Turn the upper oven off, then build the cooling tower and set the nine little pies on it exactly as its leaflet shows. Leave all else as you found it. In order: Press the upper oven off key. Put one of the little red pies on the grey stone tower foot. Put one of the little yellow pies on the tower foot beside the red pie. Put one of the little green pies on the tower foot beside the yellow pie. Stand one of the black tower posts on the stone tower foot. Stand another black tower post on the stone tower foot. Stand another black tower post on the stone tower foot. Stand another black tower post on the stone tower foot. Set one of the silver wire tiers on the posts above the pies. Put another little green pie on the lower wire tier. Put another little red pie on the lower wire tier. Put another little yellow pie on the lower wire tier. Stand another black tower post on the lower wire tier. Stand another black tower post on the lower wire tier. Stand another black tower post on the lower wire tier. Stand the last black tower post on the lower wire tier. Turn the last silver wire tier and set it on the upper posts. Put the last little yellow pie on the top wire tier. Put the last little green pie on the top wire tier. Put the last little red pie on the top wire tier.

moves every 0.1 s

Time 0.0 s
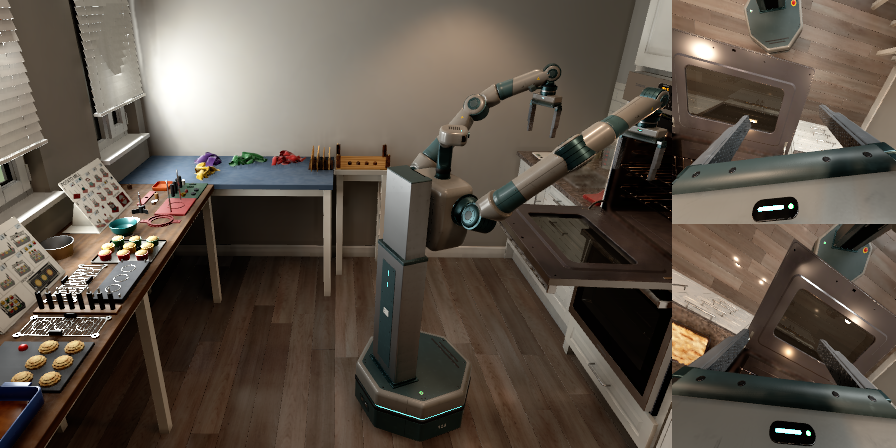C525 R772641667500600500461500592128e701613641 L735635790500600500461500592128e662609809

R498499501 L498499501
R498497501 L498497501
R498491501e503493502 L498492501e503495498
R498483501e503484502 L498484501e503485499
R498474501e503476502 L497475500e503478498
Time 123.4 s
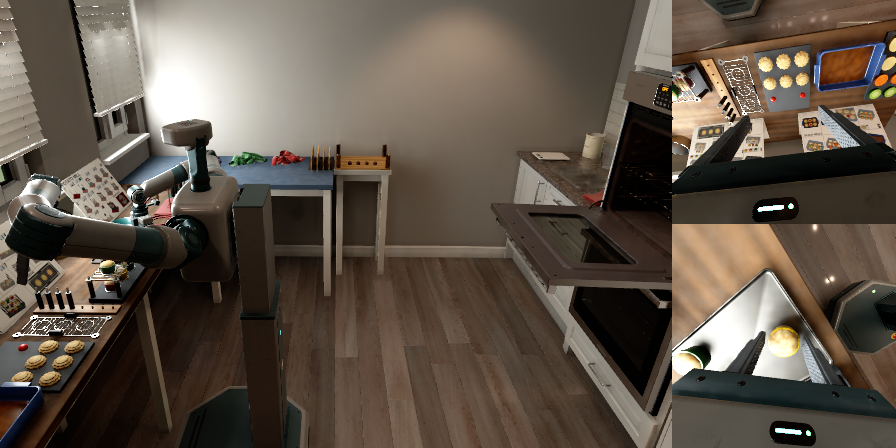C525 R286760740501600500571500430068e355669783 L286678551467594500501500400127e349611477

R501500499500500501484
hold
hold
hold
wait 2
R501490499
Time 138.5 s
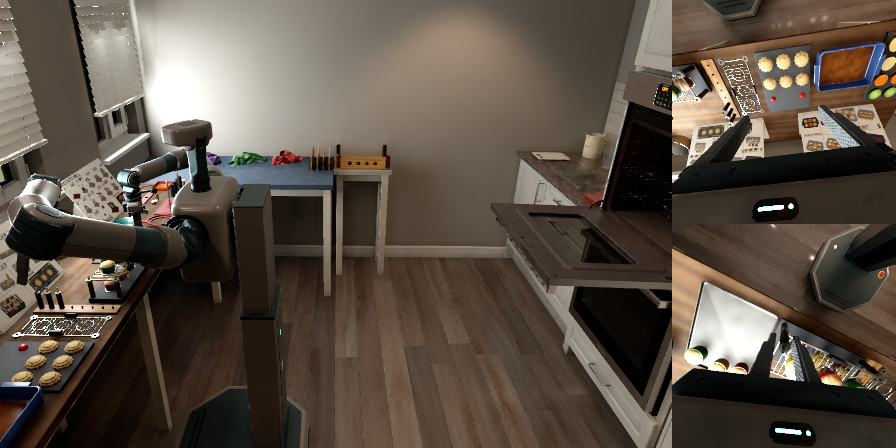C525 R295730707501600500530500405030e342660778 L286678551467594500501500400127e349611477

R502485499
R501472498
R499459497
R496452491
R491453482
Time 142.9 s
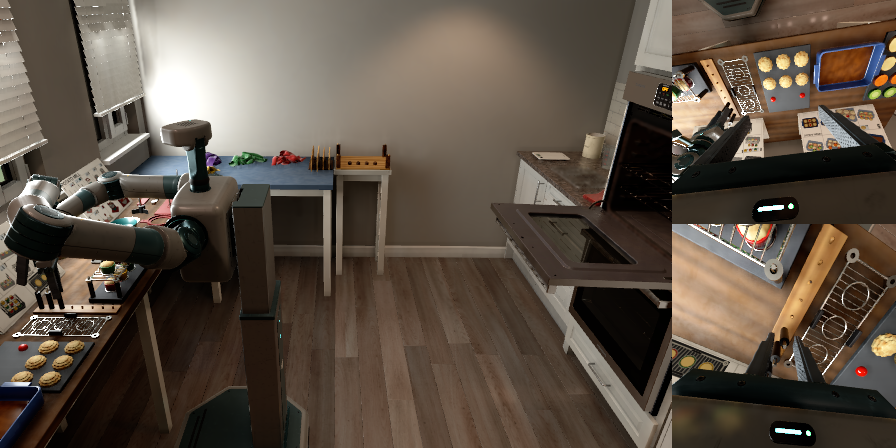C525 R247749624500600500531500405036e281668702 L285679551467594500501501400127e349610477

R501518501e500509498
hold
hold
R501500501500500500464
hold
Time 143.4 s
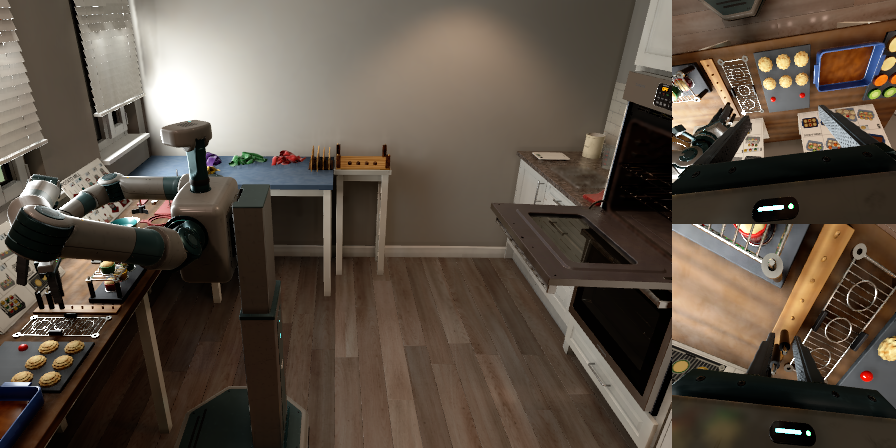C525 R247752624499600500531500405019e281670701 L286678551467594500501501400127e349611477

hold
R501499501
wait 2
R501489501
R501479502
R502468506
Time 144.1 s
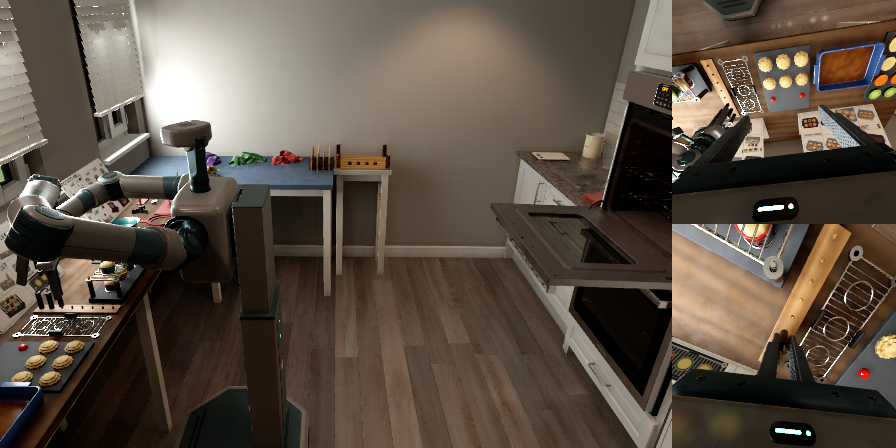C525 R247749624500600500531500405017e281668702 L286679551467594500501501400127e349611477

R505462513
R509460527
R513461542
R517466555e518480553
R519471563e522483557
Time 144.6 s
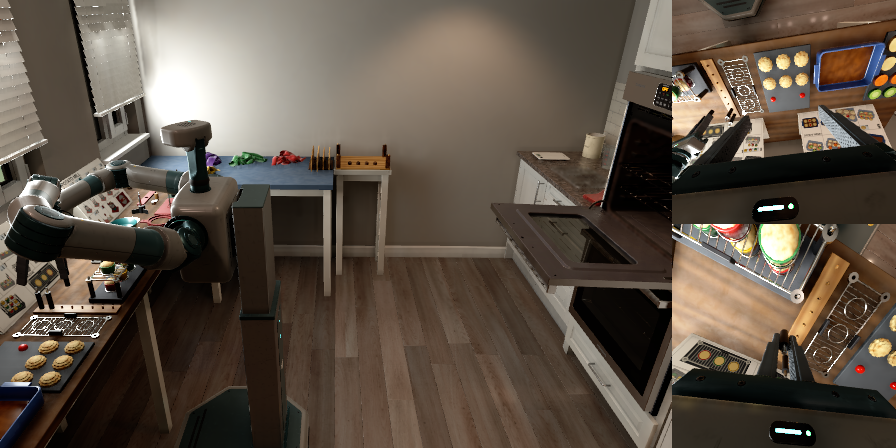C525 R251733639499600500531500405017e285660714 L286678551467594500501501400127e349611477

R520476566e526484558
R521480567
R521483569
R521485569
R521487570
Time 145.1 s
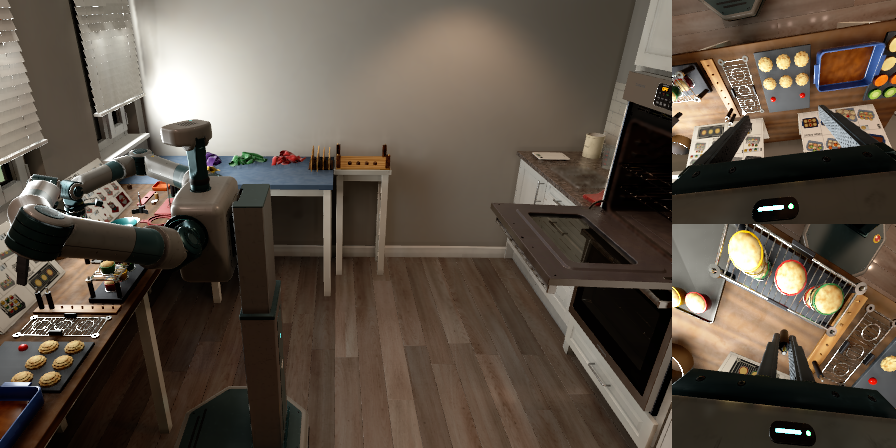C525 R259726667499600500531500405017e298655740 L286678551467594500501501400127e349611477

R521489569
R522490570e546498551
R522492569e547499547
R521495567e548500543
R519498563
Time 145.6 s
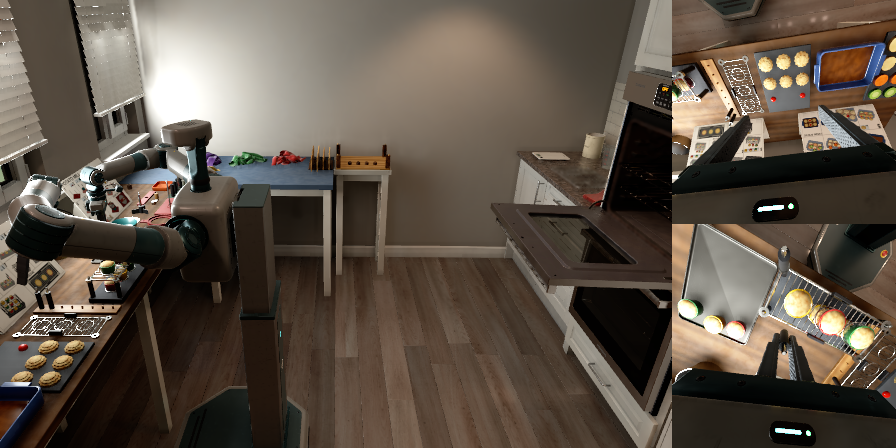C525 R266723695499600499531500405017e317655761 L286678551467594500501501400127e349611477

R516502551
R512505537
R508504521
R504502510
hold
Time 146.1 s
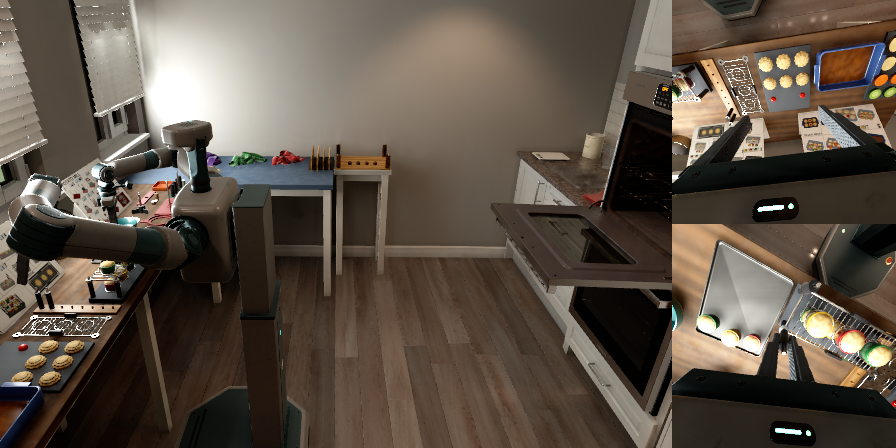C525 R270724707500600500531500405017e328657770 L286678551467594500501500400127e349611477

hold
hold
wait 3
R500499499
R500499498
hold
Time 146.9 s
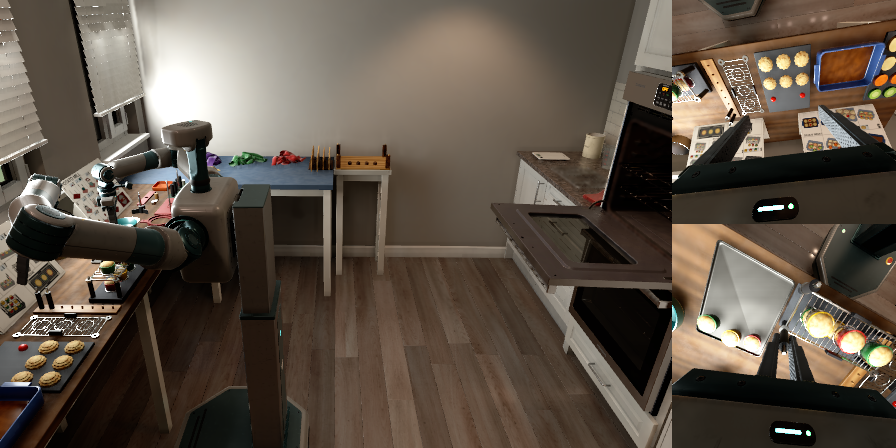C525 R270724707500600500531500405017e328657770 L286678551467594500501500400127e349611477

R501499499
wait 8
R502501499
R502503499
R501505499
R501505500
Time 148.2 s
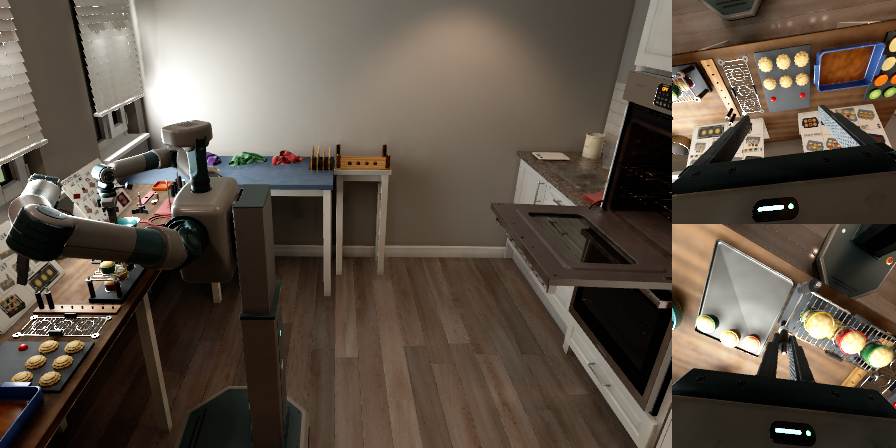C525 R270725707500600500531500405017e328657770 L286678551467594500501500400127e349611477

R501506500
R501506500
R501506499
R501506499
R501506499
